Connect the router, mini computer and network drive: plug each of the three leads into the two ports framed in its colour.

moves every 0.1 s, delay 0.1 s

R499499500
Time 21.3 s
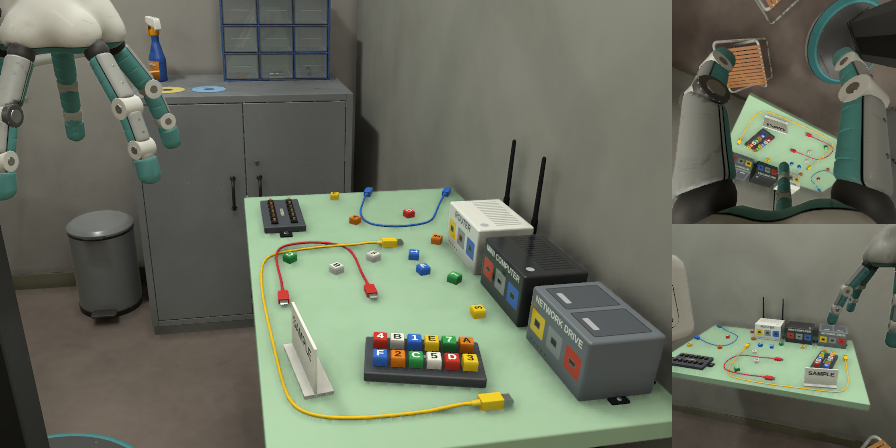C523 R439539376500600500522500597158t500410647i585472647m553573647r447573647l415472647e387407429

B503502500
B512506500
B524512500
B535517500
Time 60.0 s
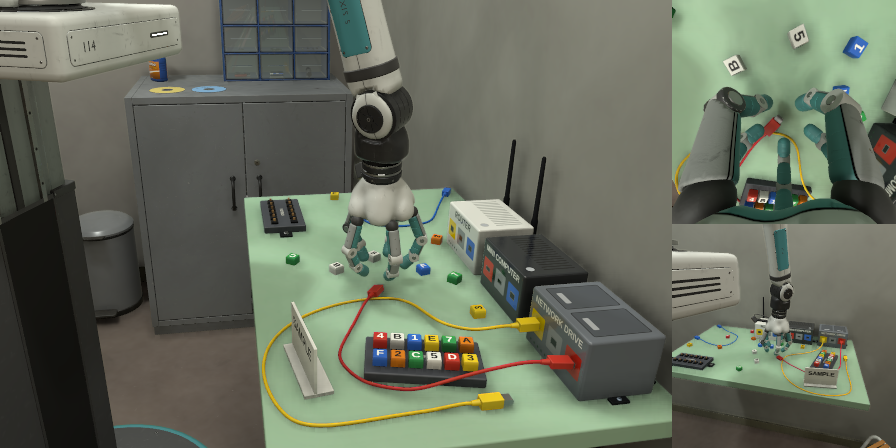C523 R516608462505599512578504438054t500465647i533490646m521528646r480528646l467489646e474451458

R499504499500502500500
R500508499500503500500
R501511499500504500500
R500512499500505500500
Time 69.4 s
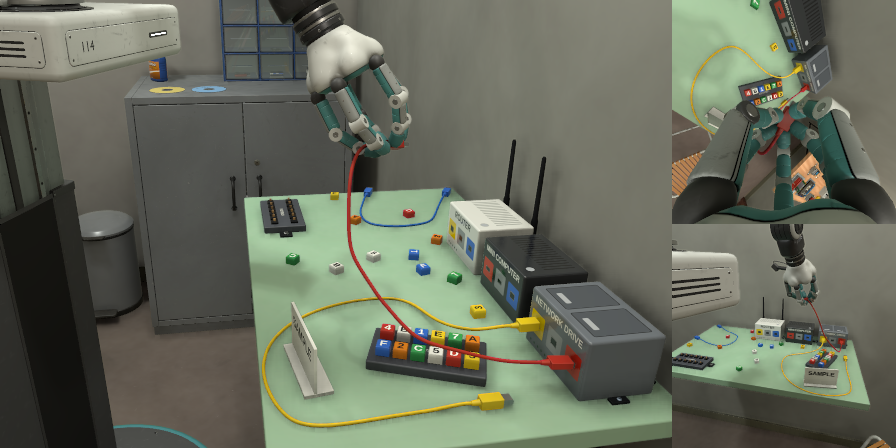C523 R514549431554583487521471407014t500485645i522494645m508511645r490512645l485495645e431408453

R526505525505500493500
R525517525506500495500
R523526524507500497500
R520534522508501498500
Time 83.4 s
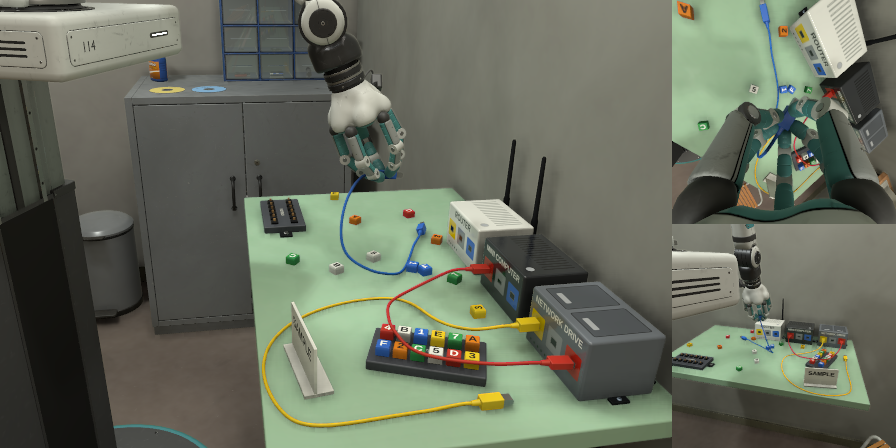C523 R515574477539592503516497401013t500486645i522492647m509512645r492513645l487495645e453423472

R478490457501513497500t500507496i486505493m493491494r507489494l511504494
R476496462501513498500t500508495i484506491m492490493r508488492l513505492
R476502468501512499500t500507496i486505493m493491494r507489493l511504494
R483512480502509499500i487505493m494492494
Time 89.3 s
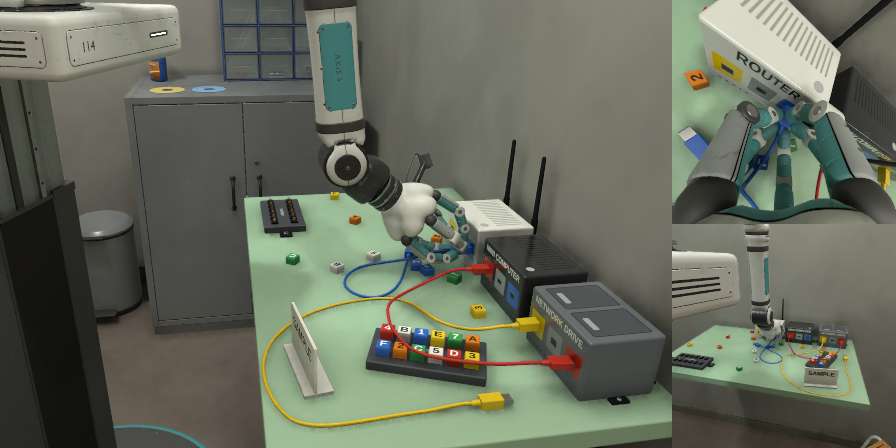C523 R548607478577562514497524403019t500482646i517495645m510514645r490514646l484495645e480469468

R494498499497499500500r494509501l489496501
R492495499493497502500i503499501r498504501l496499501
R492492499488495505500r500501500
R492488499484494507500
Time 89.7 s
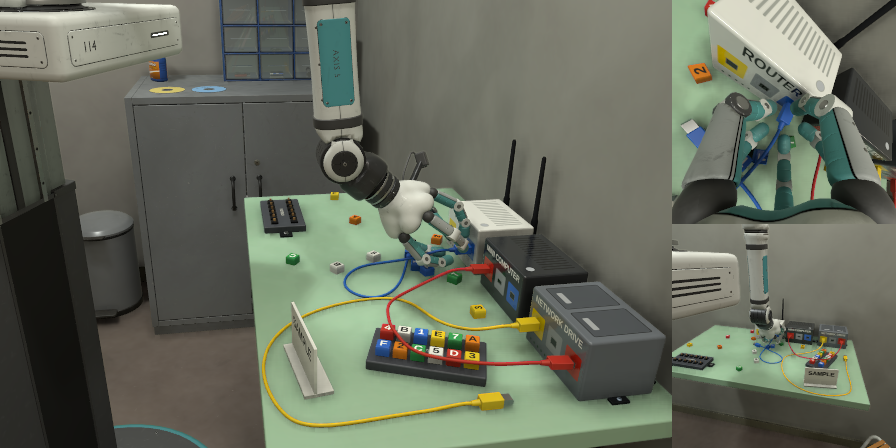C523 R546607477576564511500517402039t500473647i525492646m516522647r484523647l473491647e480467469

R492485498481491509500r500499500
R491484498479489511500
R491483498480488512500
R490483498483487514500
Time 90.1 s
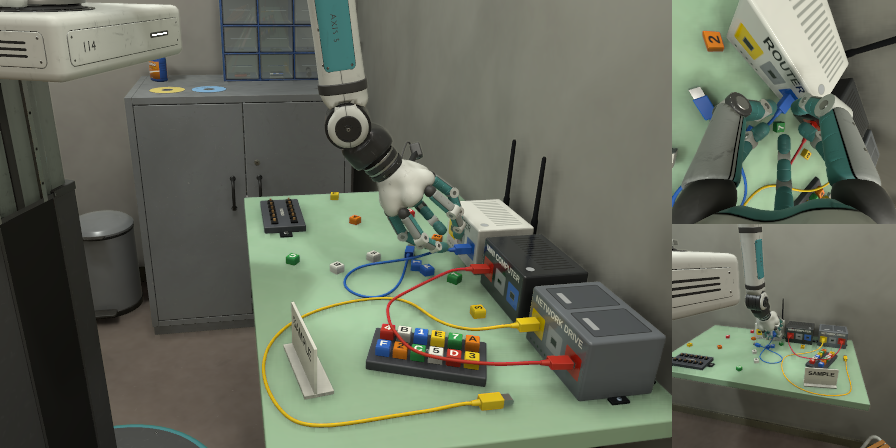C523 R543601476565576501514489402039t500472647i526492647m516522647r484522647l474492647e476456472

R489486496486487515500
R487490494489487515500
R486496492493488514500
R486501491496490513500
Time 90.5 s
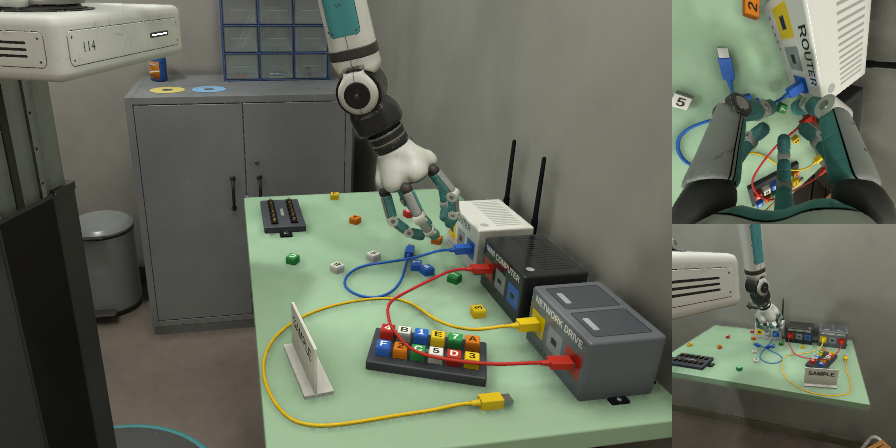C523 R537596475547588496536476410039t500472647i526492647m516522647r484522647l474492647e471447473

R485504489499490513500
R482508487502489514500
R481511485504489514500
R485511487506490510500
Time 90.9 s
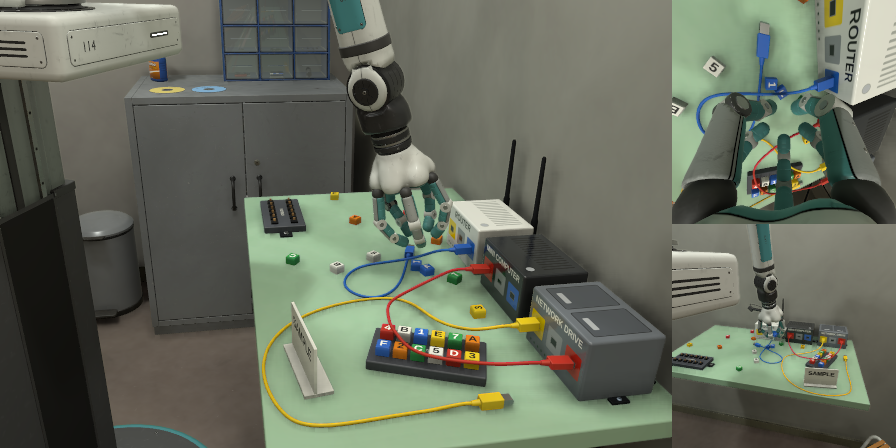C523 R530600470529596502554485417039t500472647i526492647m516522647r484522647l474492647e471445468

R489509491507492506500
R492508494507492505500
R493509495508492504500
R494510495509492503500
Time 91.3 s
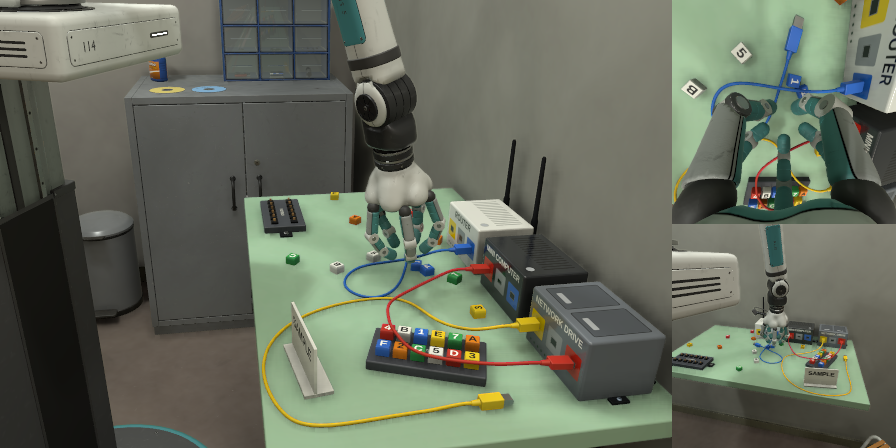C523 R526604467518597514565499424039t500472647i526492647m516522647r484522647l474492647e473449461

R496509496508493501500
R498505498506495500500
R498502499
R499500499501499500500
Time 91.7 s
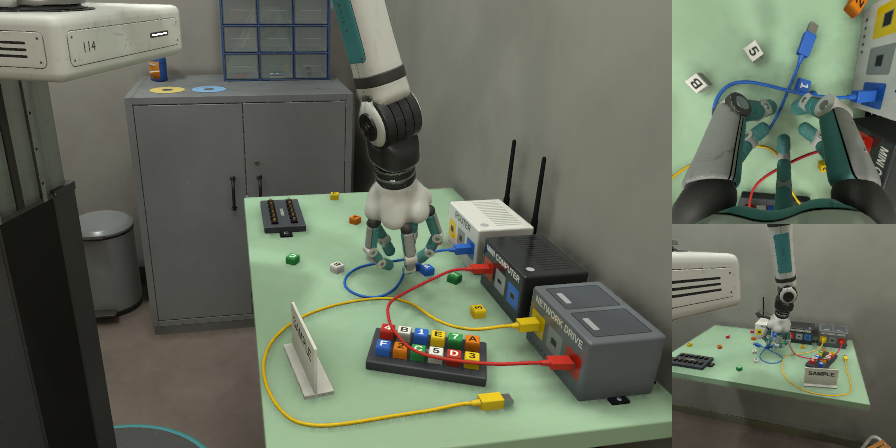C523 R525607466515596526571508430039t500472647i526492647m516522647r484522647l474492647e475454455

R499500499
hold
hold
hold
R499501500
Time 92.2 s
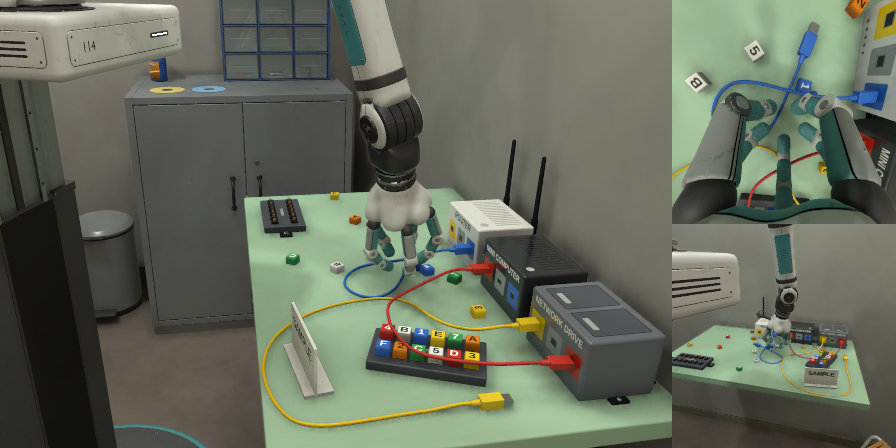C523 R525608466514595526572508431039t500472647i526492647m516522647r484522647l474492647e475454454

R498504500501499500500
R498508500500498500500
R498511499500498500500
R499511500500498501500
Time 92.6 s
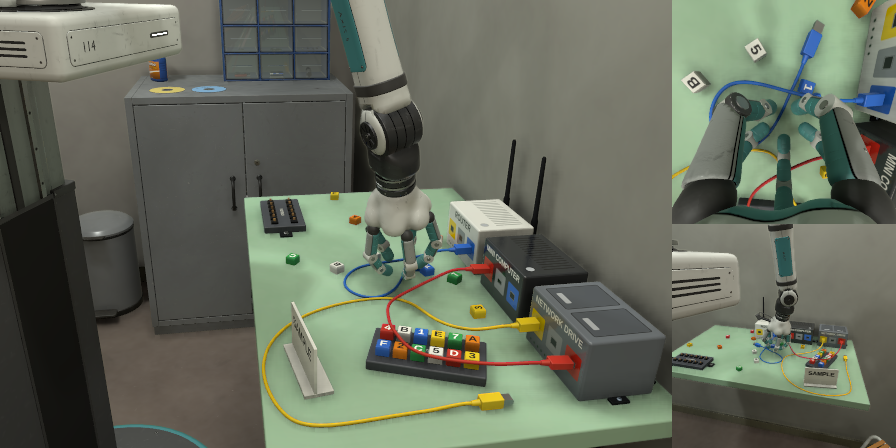C523 R525610467514595527573508432039t500472647i526492647m516522647r484522647l474492647e476456454

R499509499500498501500
R499506499500498500500
R498503499t500502500i498501500m499499500r501498500l502501500
R498501498t500506500i494502500m497496500r504495500l506502500
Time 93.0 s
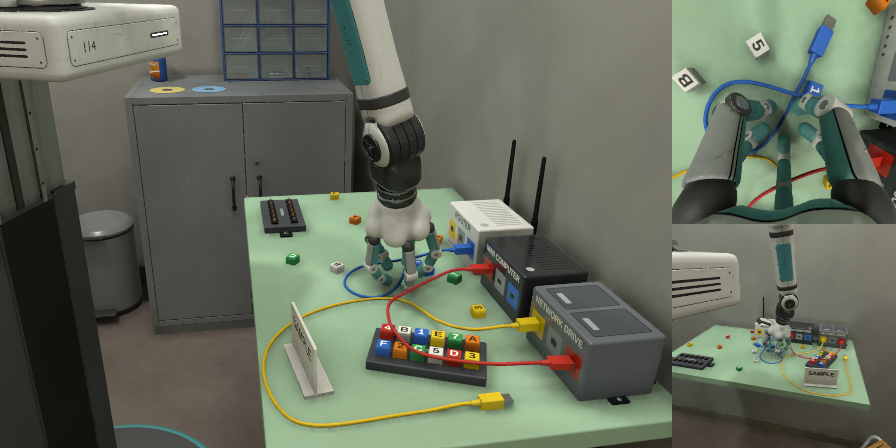C523 R525614467512596527575509434039t500472647i526492647m516522647r484522647l474492647e477460454

R498500497t500509500i491503500m495493500r505493500l508503500
R498500497t500511500i490503500m493491500r506491500l510503500
R498500497t500511500i489504500m493490500r507491500l511503500
R498500497t500506499i494502499m496495499r504495499l506502499
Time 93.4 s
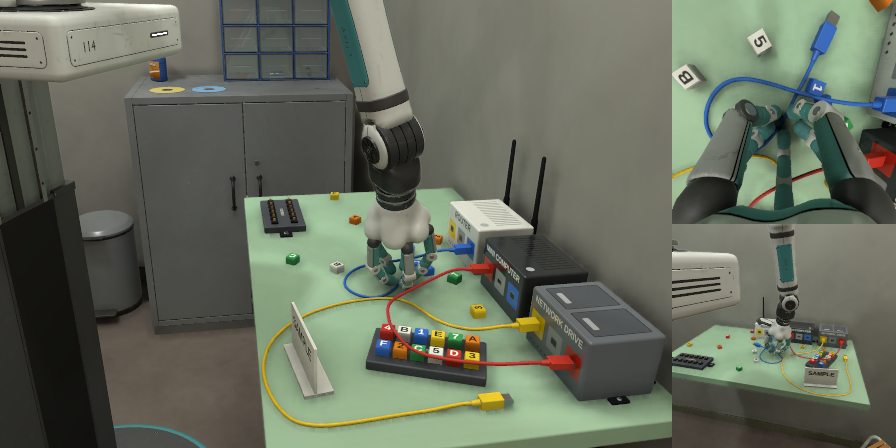C523 R524615466512596527575509434020t500483647i517494647m511515647r489515647l482494647e477461454

R498500497t500505499i494502499m497495499r504495499l506502499
R498501497t500503499i495501498m497497498r503496498l504501498
R498501498t500506498i492503496m495493496r505493496l508502496
R498501498t500501500i498500500m499498500r501499500l502501500
